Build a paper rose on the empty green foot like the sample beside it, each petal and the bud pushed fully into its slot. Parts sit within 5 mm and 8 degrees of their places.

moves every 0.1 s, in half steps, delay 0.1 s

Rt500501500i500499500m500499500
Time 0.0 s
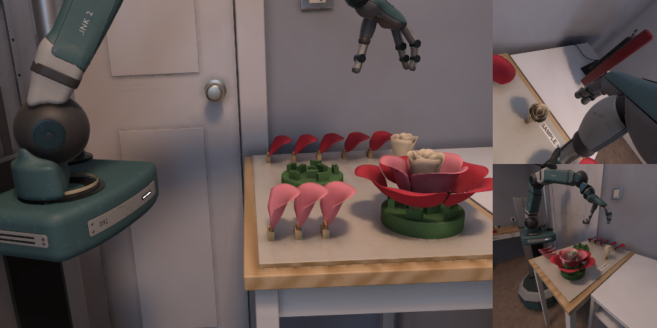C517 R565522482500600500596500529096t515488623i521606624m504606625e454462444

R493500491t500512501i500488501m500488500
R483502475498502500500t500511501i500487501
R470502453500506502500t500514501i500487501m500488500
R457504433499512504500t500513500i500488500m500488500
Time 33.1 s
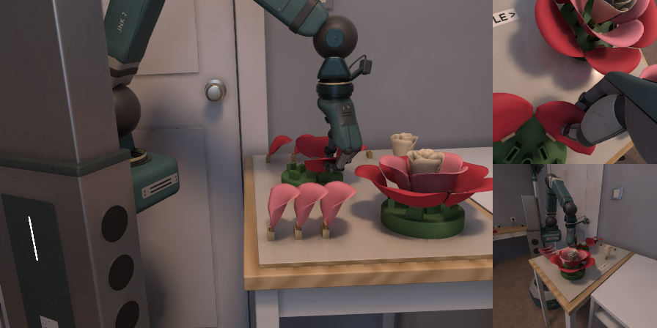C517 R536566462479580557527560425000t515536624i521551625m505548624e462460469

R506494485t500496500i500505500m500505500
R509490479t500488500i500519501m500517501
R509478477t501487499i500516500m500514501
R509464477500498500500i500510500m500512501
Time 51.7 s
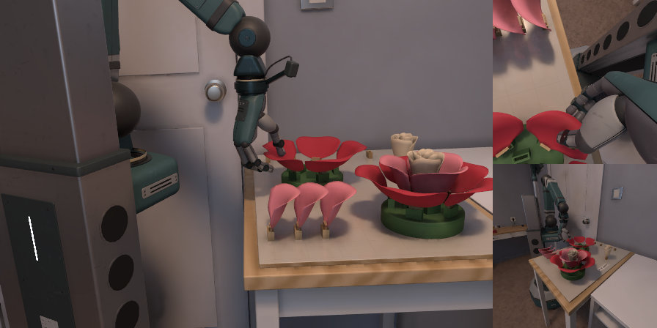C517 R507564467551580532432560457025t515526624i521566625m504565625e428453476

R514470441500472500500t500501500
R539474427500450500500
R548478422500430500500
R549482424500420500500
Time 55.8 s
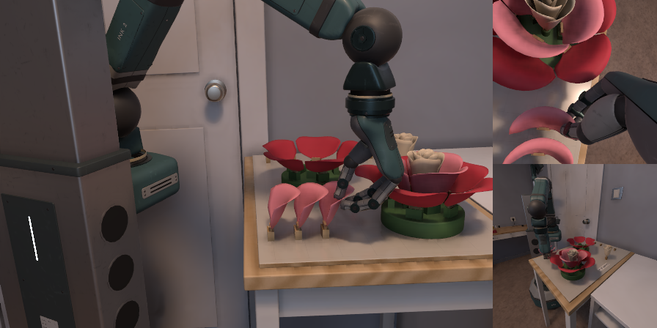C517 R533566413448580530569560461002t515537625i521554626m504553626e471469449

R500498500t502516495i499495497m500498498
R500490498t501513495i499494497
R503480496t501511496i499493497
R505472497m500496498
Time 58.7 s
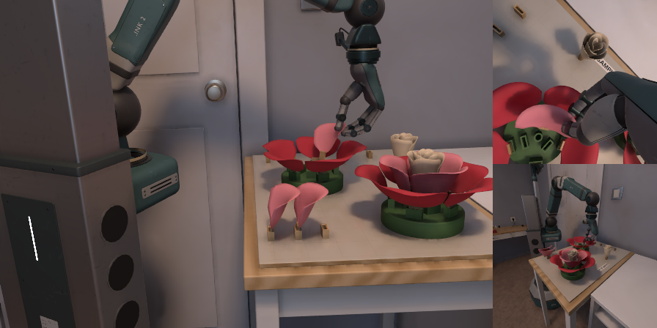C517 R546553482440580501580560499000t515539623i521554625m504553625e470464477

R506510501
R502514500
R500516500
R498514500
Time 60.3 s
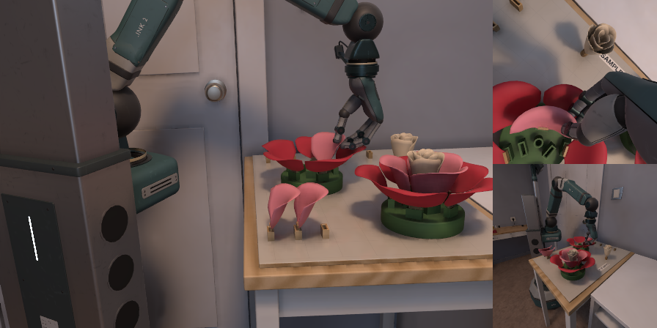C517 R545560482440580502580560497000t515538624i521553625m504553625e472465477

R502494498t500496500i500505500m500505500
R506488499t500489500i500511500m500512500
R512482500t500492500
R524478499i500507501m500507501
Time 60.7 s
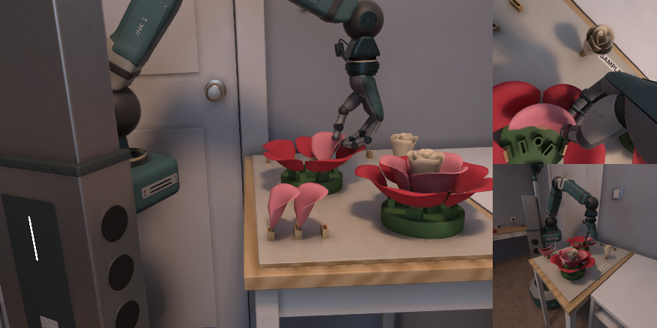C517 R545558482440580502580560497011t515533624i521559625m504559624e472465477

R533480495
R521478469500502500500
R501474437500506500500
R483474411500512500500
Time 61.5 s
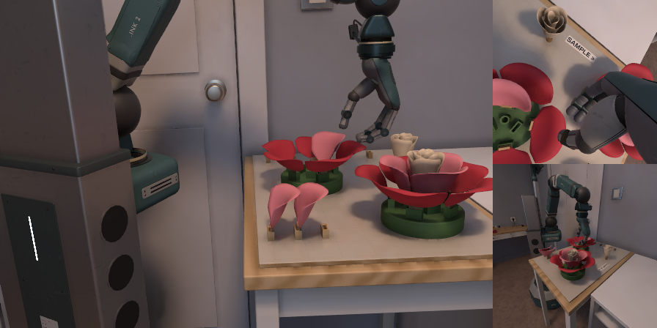C517 R546550460441580509579560488024t515527624i521566626m504566625e470464469

R466496388500526500500
R464502388500526500500
R463506390500526500500
R463514392500524500500
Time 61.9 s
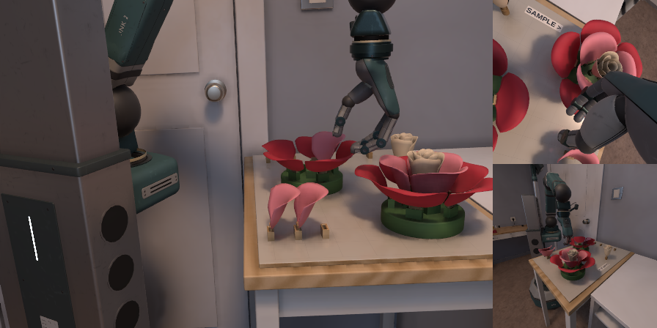C517 R538549437443580520576560474024t515527624i521566626m504566625e466463462

R462522396500520500500
R466534410500516500500
R472540429500512500500
R480544457
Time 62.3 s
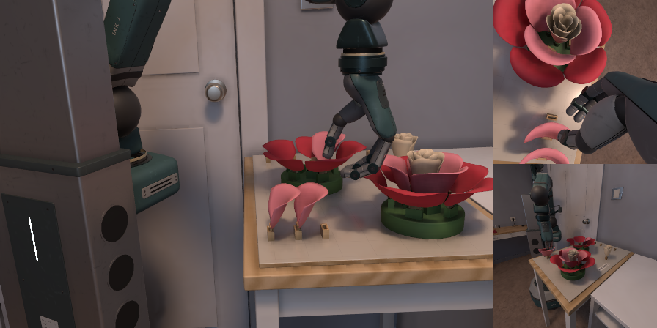C517 R531553416447580528571560463024t515527624i521566626m504566625e465465454

R489540478
R495526493
hold
hold
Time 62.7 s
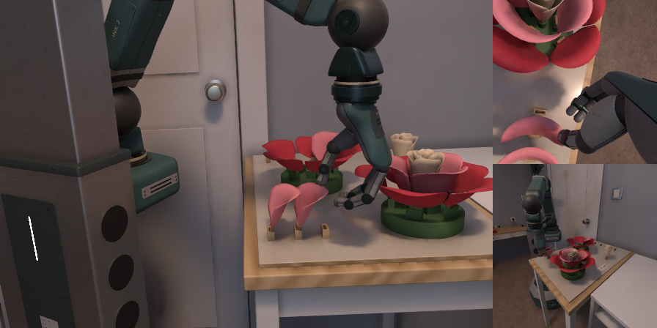C517 R528561410447580530569561461024t515527624i521566626m504566625e467467450

hold
R500498500500502500500
R498500502t500504501i500494500m500495500
R491506505
R485512508t500505501i500494500m500495500
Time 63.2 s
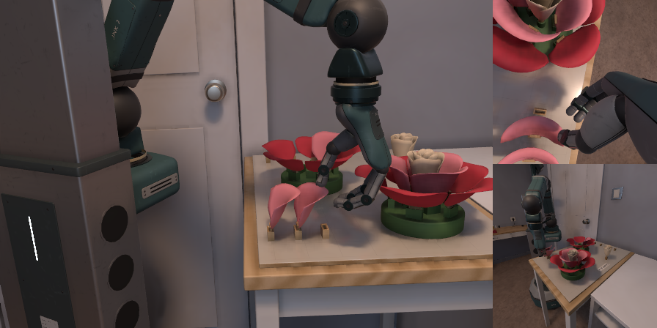C517 R527561410448580530569560460022t515528624i521565626m504565625e466466450

R480516509t500506500i500494500m500494500
R480516511500498500500t500506500i500494500m500495500
R482516510t500506500i500493500m500494500
R487512508t500506500i500493500m500494500
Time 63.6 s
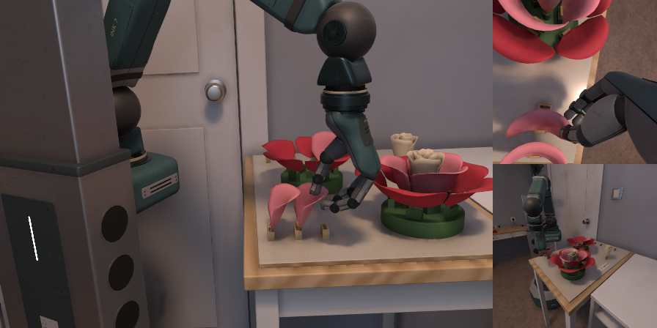C517 R524564412448580530569560461008t515535625i521557626m504558626e465465451

R492506503t500506500m500494500
Rt501504498i500496498m500499499
Rt501509496i499493497m501499498
Rt502514495i499491496m501498498
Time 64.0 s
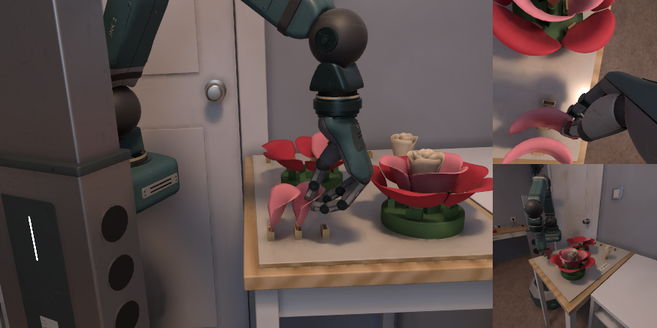C517 R522565413447580530570560461001t514537626i521553626m504553626e464465451

Rt502515495i499490496
Rm500497498
Rt502513495m500496498
hold
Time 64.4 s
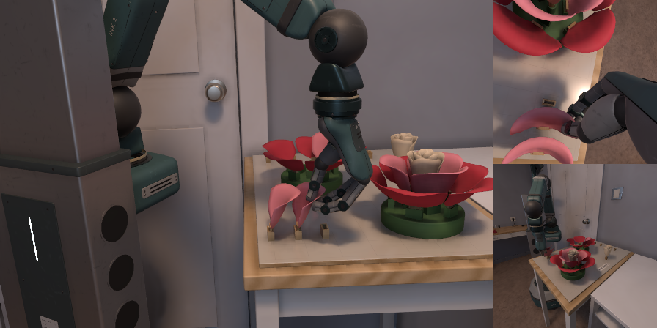C517 R522566413447580530569560461000t515539624i521553626m504554625e464465451

R502490500
R502480498
R505470497
R505464497500502500500
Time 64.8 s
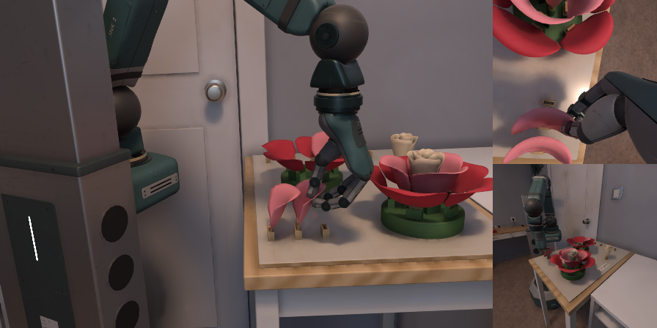C517 R522564413447580530570560461000t515539624i521553626m504553625e463464452

R507454507500510500500
R508446525500520500500
R502442553500540500500
R497446576500558500500
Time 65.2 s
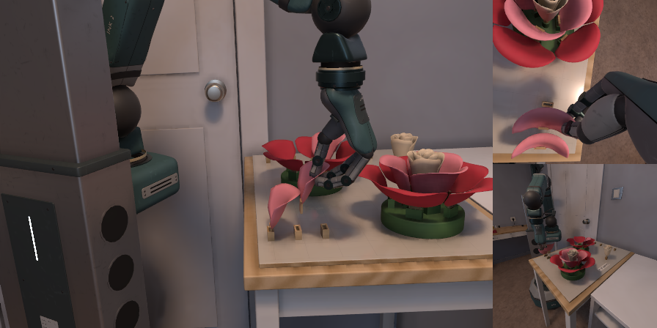C517 R524555415450580533567560456000t515539624i521553626m504553625e461462454

R491454588500572500500
R489464589500578500500
R487472587500582500500
R485478587500582500500
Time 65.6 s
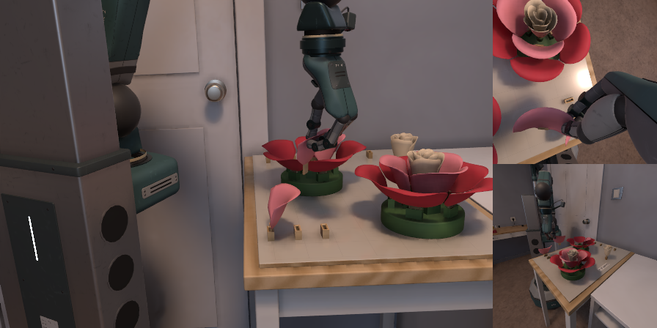C517 R523545433471580552540560430000t515539624i521553626m504553625e451457464

R485486589502582502500
R485494591502580502500
R484506595500578500500
R482516596500574500500
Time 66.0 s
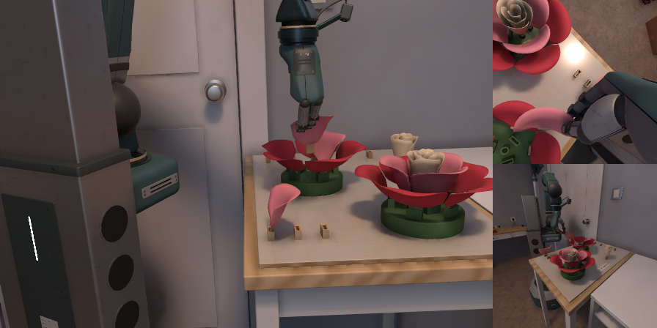C517 R522542451504580560495560420000t515539624i521552626m504553625e439453472

R486532581500558500500
R491544559500542502500
R497546532500524502500
R498538514500512500500
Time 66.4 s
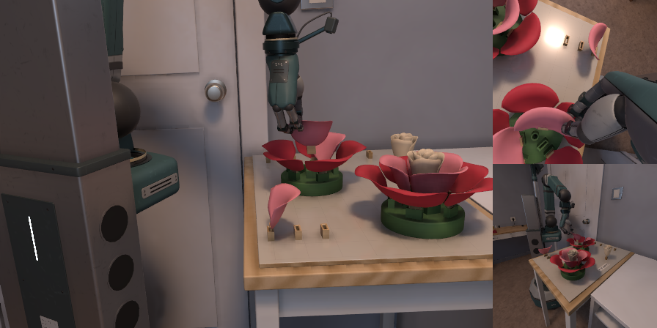C517 R520548468529580553463560430000t515539624i521552626m504553625e433453476

R499522504
hold
hold
hold
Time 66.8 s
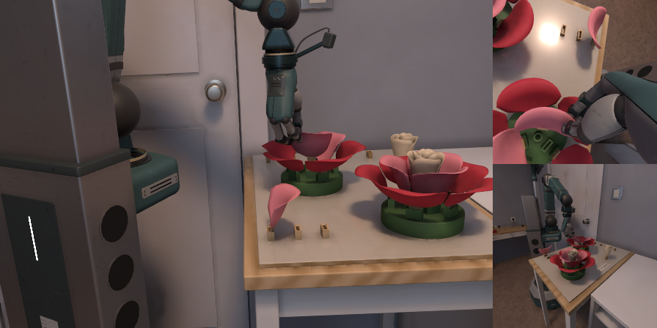C517 R520553470531580551459560432000t515539624i521552626m504553625e434453476

R496512499500506500500
R494522499500510500500
R496522499500508500500
R500516500
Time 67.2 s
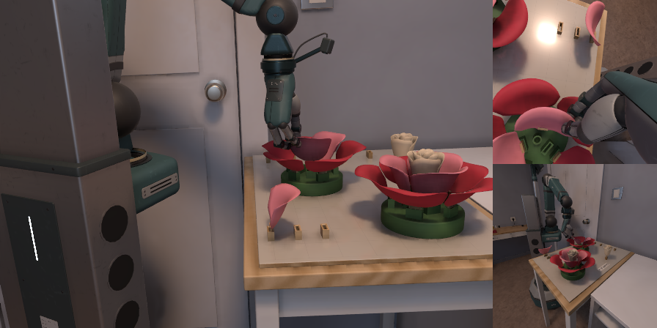C517 R519556470534580550456560433000t515539624i521552626m504553625e435453476

R502514502t503513496m500498499
R503514505
R503518505
R503520505
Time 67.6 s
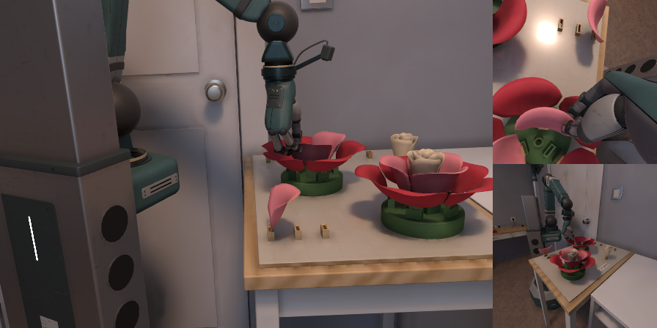C517 R520559470534580550456560434000t515539624i521552626m504553625e437453475

R502514502
hold
hold
R502500502t502511496i499493497
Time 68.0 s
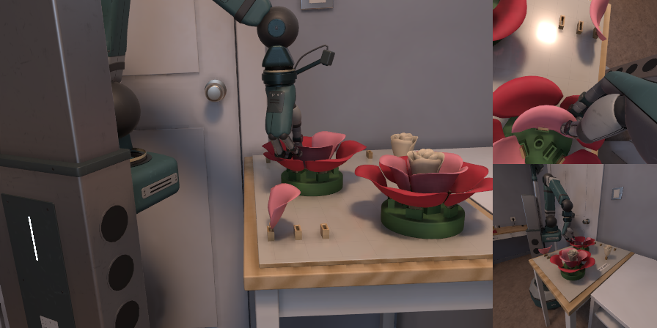C517 R520561470534580550456560434000t516539625i521552625m504552624e438453475

R502496502t500504499i500498499m500500501
R502496500t500499500i500501500m500501500
R501496496t500497500i500503500m500503500
R497490493t500495500i500505500m500505499
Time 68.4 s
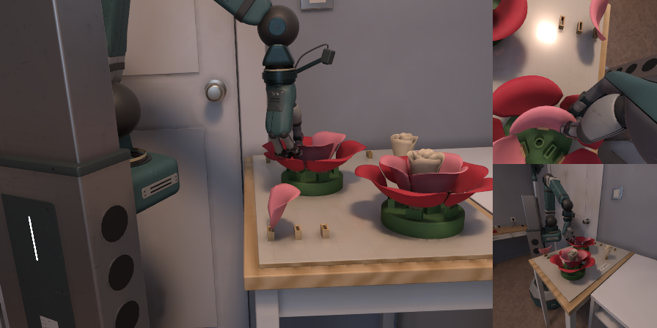C517 R520560471534580550455560434002t516537625i521553626m504553625e438453475

R493482491t500488499i500515499m500513500
R488474482t500491500i500512500m500511501
R484474471500498500500t500495500i500508500
R490476454500480500500
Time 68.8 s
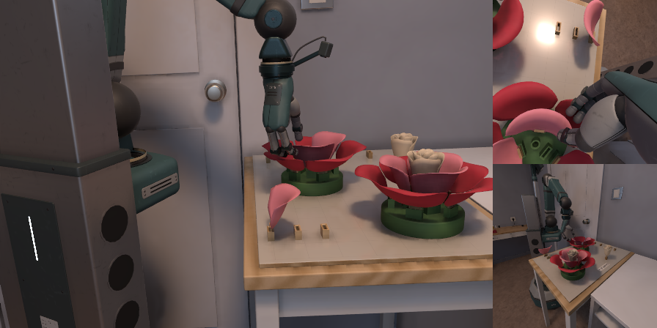C517 R518556468534580550456560434024t515527625i521566625m504565625e435453475

R498482443500460502500
R507492436500440502500
R511500439500428500500
R514504445500422500500
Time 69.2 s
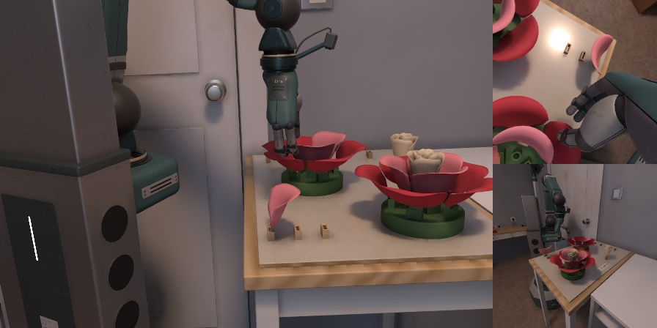C517 R517553456516580558478560423024t516527625i521567625m504566625e436453474

R513504449500418500500
R513506453500418498500
R510506457500418498500
R510506461500420498500
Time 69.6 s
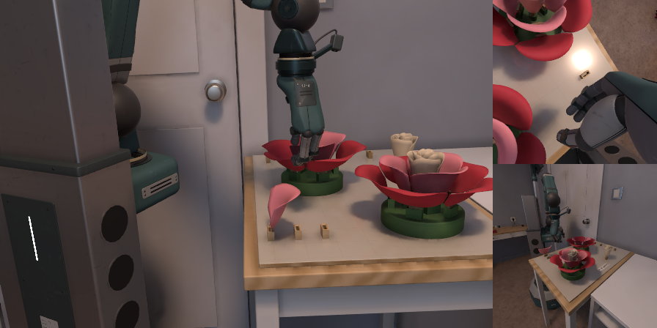C517 R519554446482580558524560424024t516527625i521567625m504566625e444454469

R512506461500420500500
R510508461500418500500
R510510461500418500500
R508510459500420500500
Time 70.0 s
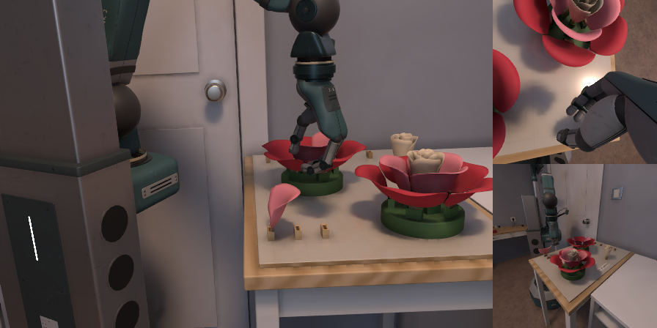C517 R520556437453580538561560449024t516527625i521567625m504566625e452457465

R506512456500422500500
R504514456500430500500
R502516456500440498500
R499520462500456498500
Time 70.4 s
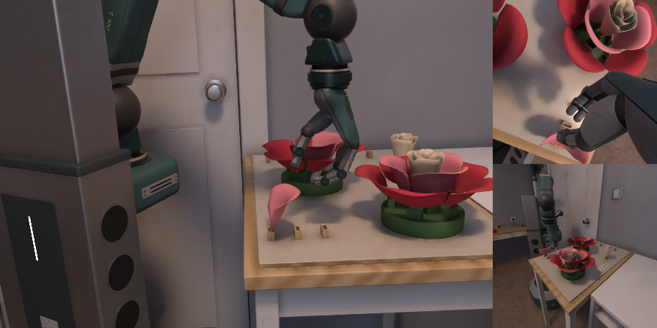C517 R520558427440580510579561487024t516527625i521567625m504566625e458460460

R496520471500472500500
R496514483
hold
hold
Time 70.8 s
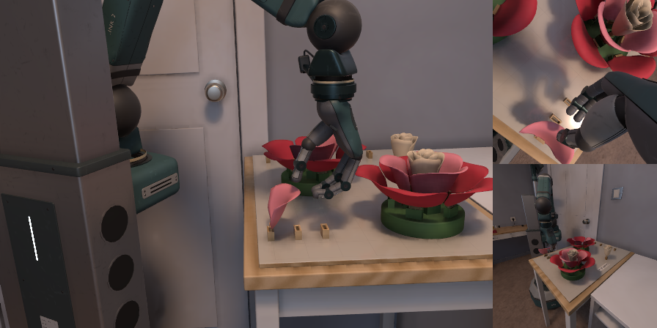C517 R520562421440580500580560501024t516527625i521567625m504566625e461461457

hold
R490508501t500507499i500496500m500495500
R480514499
R474516498i500495500m500495500
R476514497t500504500i500495500m500495500
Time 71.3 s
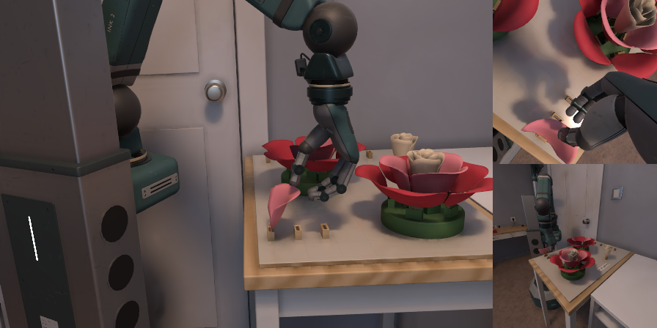C517 R518563421440580500580560501017t516532624i521564625m504563625e460461457

R478514499i500495500m500495500
R482510499t499503500i500495500m500495500
Rt499504500i500495500m500495500
R496500499i500495500m500495500
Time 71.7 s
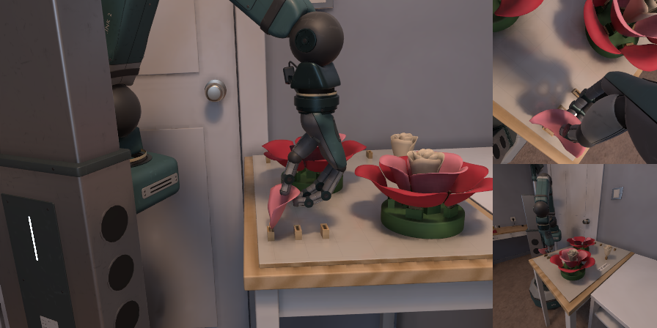C517 R513566421440580500580560501007t516535624i521558625m504557625e458460458

Rt500504500i500495500m500495500
Rt500502499i500498499m500499499
Rt501508497i500496498m500499498
Rt502513496i499494497m500497498
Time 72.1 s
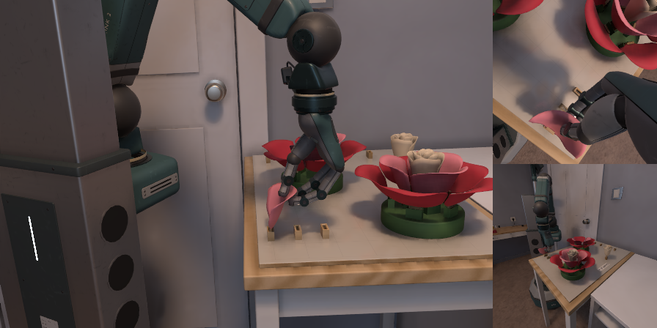C517 R513566421440580500580560501003t515536625i521554626m504553626e458460458

Rt502513495i499493497m500496498
Ri499492497m500495498
R502492500t501512496
R504480501
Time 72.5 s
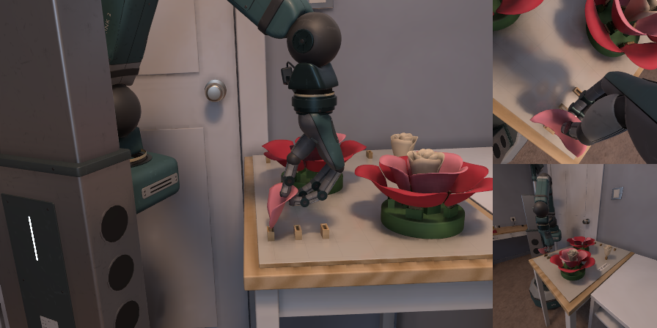C517 R513566421440580500580560501000t515539624i521555625m504554625e458460458

R506470501
R508464503500498500500
R510452512500490500500
R514440528500478500500
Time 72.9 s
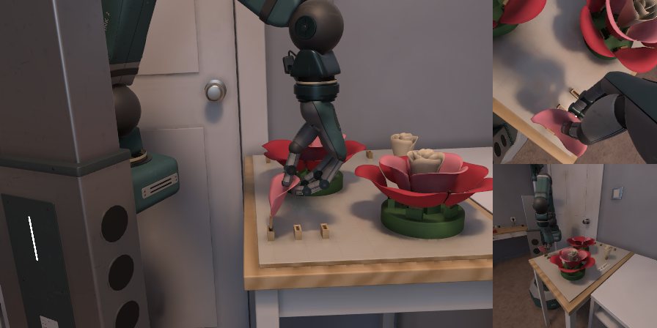C517 R514560421440580499580560501000t515539624i521554625m504554625e456459459

R514434555500456500500
R509436576500438500500
R504444587500424500500
R499454589500420500500
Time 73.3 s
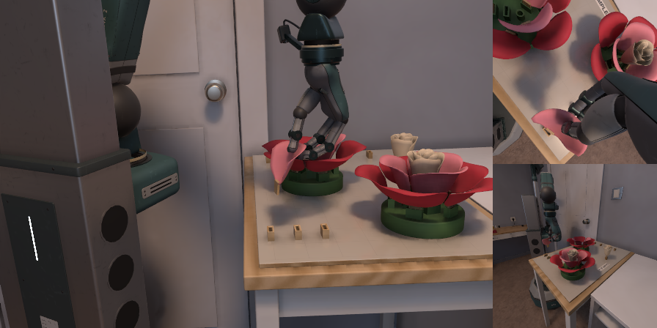C517 R517548430443580482577560523000t515539624i521554625m504554625e451456465

R498466587500418502500
R496472582500418502500
R495478578500418502500
R493482578500418502500
